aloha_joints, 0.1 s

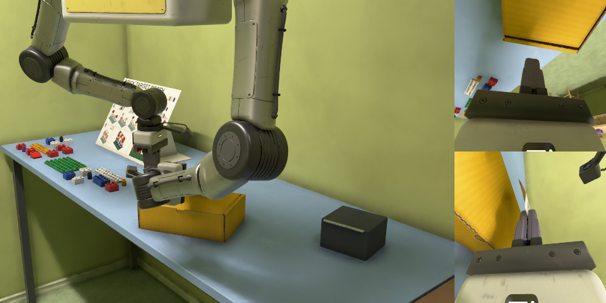R joints -16 12 -73 84 -103 -61 19, 169 50 142, 95 25 -17, 17 4 99, 0. L joints 14 48 -77 120 23 -77 0, 205 193 140, 0 0 -100, -97 -25 0, 0. Torso joints 721. Base. Camera -772 -730 556, 79 55 -27, 57 -82 1
[0.239, 0.829, -1.345, 2.103, 0.408, -1.344, -0.008, 0.00, -0.279, 0.203, -1.267, 1.467, -1.799, -1.061, 0.331, 0.00, 0.721, 0.000, 0.000, 0.000]

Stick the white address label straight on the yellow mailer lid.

[0.239, 0.829, -1.345, 2.103, 0.408, -1.344, -0.008, 0.00, -0.262, 0.186, -1.269, 1.395, -1.803, -1.065, 0.382, 0.00, 0.721, 0.000, 0.000, 0.000]
